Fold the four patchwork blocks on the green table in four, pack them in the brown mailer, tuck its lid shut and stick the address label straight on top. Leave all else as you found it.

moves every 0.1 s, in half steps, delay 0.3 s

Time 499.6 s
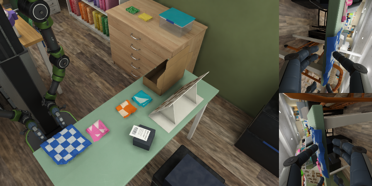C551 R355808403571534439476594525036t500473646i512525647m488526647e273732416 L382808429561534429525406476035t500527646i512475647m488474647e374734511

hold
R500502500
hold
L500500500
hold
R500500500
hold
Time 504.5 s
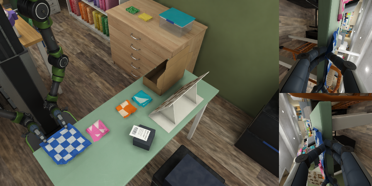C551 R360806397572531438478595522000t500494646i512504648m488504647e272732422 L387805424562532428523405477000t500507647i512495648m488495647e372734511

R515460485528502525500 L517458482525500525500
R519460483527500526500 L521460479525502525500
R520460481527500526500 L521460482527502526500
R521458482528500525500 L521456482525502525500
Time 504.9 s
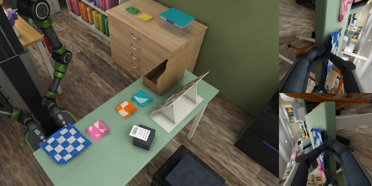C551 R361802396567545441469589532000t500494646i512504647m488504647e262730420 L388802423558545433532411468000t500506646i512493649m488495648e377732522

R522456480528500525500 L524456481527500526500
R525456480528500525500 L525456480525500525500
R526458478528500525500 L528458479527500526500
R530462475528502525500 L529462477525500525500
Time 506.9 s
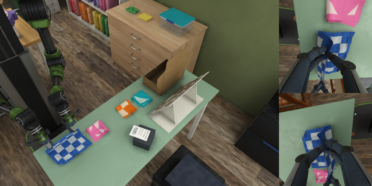C551 R381784378511599499433508574000t500494646i512504647m488504647e286734429 L408784405500600490570493429000t500506646i512494648m488495648e368734504

R546528459527500526500 L547528462528500525500
R547534462527500526500 L548534463528500525500
R546540464528500525500 L549540466526500524500
R541546468524500523500 L543546472523500524500
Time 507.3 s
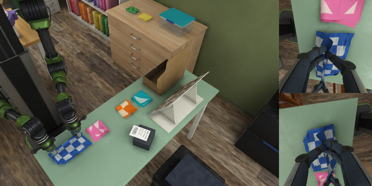C551 R388787372497599515433487573000t500494646i512504647m488504647e303733420 L415786399486599505570513430000t500506646i512495648m488495648e376732488

R534548476522500519500 L536548477521500521500
R526544482516500516500 L529544484516500516500
R518538489512500511500 L521538491512500511500
R509524496 L511524497
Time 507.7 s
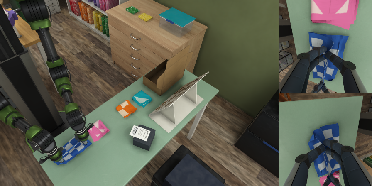C551 R395793367483594529436467569000t500494646i512504647m488504647e320727409 L422793393472594519567533433000t500506646i512495648m488495648e386726471

L504512500
hold
R499500502500500500500
hold
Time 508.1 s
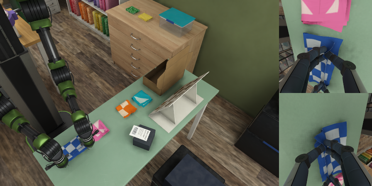C551 R399800364476590537439457566000t500494646i512503647m488504647e331721401 L426799391465590527563544436000t500506646i512495648m488495648e393720461

hold
hold
R495486502494500494500 L495484504496500495500
R490470506488500489500 L492468507490500490500
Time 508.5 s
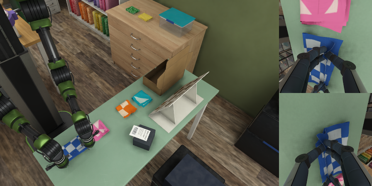C551 R399800365476590537439456566000t500494646i512503647m488504647e331720401 L426800391465590527563544436000t500506646i512495648m488495648e393719460

R485446510478500481500 L485446510481500480500
R482428513474500476500 L482428511475500475500
R483416509470500472500 L482416511470500472500
R485410506468500471500 L487410507468500471500
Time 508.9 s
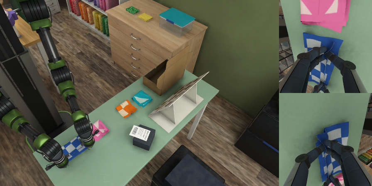C551 R399799364478591535438459567000t500494646i512503647m488504647e329722403 L426799391466591525564541435000t500506646i512495648m488495648e392721463

R492408502466500470500 L493408505469500469500
R496406500466500470500 L496406500469500469500
R497404498468500471500 L498406499467500468500
R497402498468500471500 L498404499467500468500
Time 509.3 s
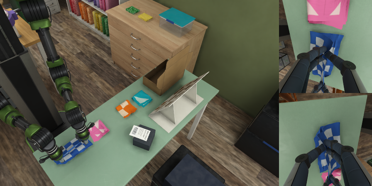C551 R397787365491597521434479572000t500494646i512504647m488504647e316729411 L424787392480597511569522431000t500506646i512495648m488495648e383728475

R498400495468500471500 L499402497469500469500
R502400492470500472500 L502398492470500472500
R506400485472500473500 L508398486472500473500
R512400479471500474500 L513400480473500474500
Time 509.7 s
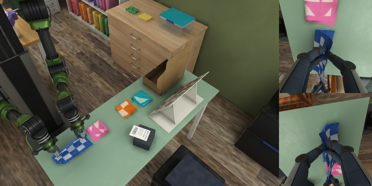C551 R397772365508600503432503573000t500495646i512504647m488504647e307732418 L424772391498600493570497429000t500506646i512495648m488495648e377732485

R517408473474502476500 L517408473477500476500
R519418470478502481500 L520418472479500479500
R519434470483500486500 L520434472484500484500
R517448473488500489500 L517448473488500489500
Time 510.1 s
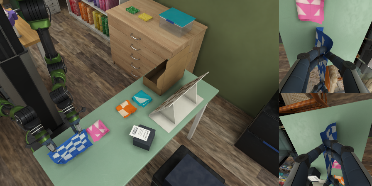C551 R398757362523597487434525571000t500495646i512504647m488504647e301733421 L425756389513597478568475431000t500506646i512495648m488495648e375733490

R511468484492500493500 L512468482492500493500
R505484491
hold
hold
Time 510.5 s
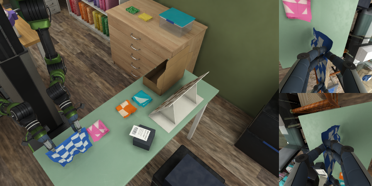C551 R402745357531592477437538568000t500495646i512504647m488504647e303733420 L429745384522592468565462434000t500505646i512495648m488495648e375732488

hold
hold
L499498502
hold
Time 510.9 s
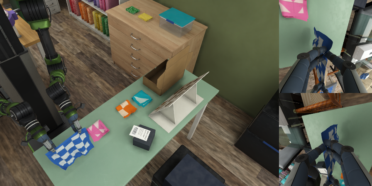C551 R403743356533591475438540567000t500495646i512504647m488504647e304733420 L430743382523591467564460435000t500505646i512495648m488495648e376732487

hold
hold
hold
hold
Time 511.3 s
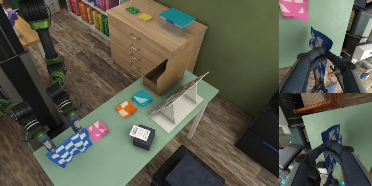C551 R403743356533591475438540567000t500495646i512504647m488504647e304733420 L430743382523591467564460435000t500505646i512495648m488495648e376732487

hold
hold
hold
R492510507498498499500 L493510508
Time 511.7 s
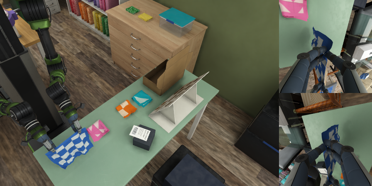C551 R403743356533591475438540567000t500495646i512504647m488504647e304733420 L430743382523591467564460435000t500505646i512495648m488495648e376732487

R486522513498496499500 L487524516498500499500
R475540525497494496500 L476540526497500496500
R468548533496494495500 L467550534496500495500
R459554541494496494500 L460554542494500494500
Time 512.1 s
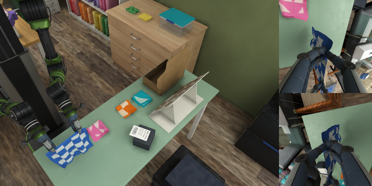C551 R403743356533591475438540567000t500495646i512504647m488504647e303733420 L430743383523591467565460435000t500505646i512495648m488495648e376732487

R455554544494498494500 L456554546492500493500
R453554547492500493500 L455552548492500493500
R452552549492500493500 L452552549492500493500
R451552551492500493500 L451552551492500493500
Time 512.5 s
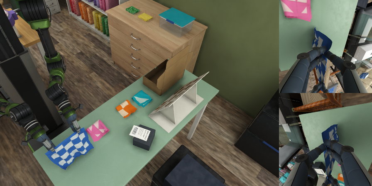C551 R398750360535590475437543565000t500495646i512504647m488504647e295734425 L426750387525590465564457436000t500505646i512495648m488495648e372734495

R451550551493500492500 L451552551494500494500
R449550550495500493500 L451550551494500494500
R449550550494500494500 L451550551494500494500
R449550550494500494500 L451550551494500494500
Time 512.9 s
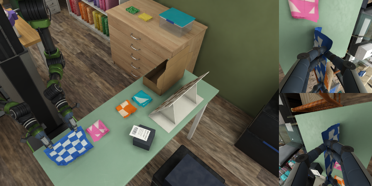C551 R391759368538588471438548563000t500495646i512504647m488504647e282734431 L418758394529588462562452438000t500505646i512495648m488495648e367734508

R451552551 L451550551494500494500
R452550549496498495500 L451550551496500495500
R452550549496498495500 L451550551496500495500
R449550550496500495500 L451550551496500495500
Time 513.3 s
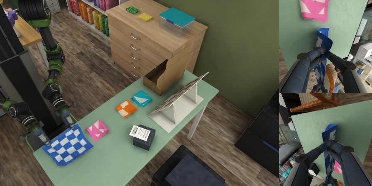C551 R384767375541585468440552561000t500495646i512504647m488504647e270732435 L411767402532585459561448439000t500505646i512495648m488495648e365733520

R449550550496500495500 L453548552496500495500
R449548550496500495500 L451548551
R451548551 L451548551497500498500
R451548551497500498500 L451548551497500498500
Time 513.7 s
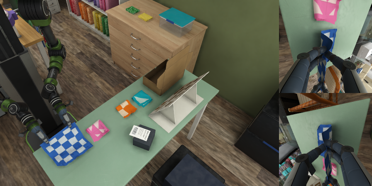C551 R376775383544583466441555560000t500495646i512504647m488504647e259729436 L403774409534583457559445441000t500505646i512495648m488495648e366731530

R450546548497500498500 L453548552497500496500
R450546548497500498500 L451546551497500496500
R450544548497500496500 L451546551
R452542549 L455542548497500498500
